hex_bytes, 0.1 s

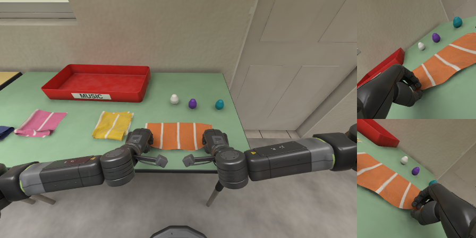R 107 490 309, -4 95 31, 2 -31 95, 6, tips 15 37 124, 21 58 125, 4 58 125, -12 58 122, -27 57 109. L -115 491 312, 7 95 30, -3 31 -95, 5, tips 15 -37 124, 21 -58 125, 4 -58 125, -13 -57 122, -28 -59 109. Base. Head 0 40. Camera 512, 0 74 68, 100 0 0

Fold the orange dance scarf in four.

8017FC7EC800800800D2A80080080080080080080080080080080080080081B8008028047EC800800800D298008008008008008008007F07FD8007F18008007E8800800800800800800
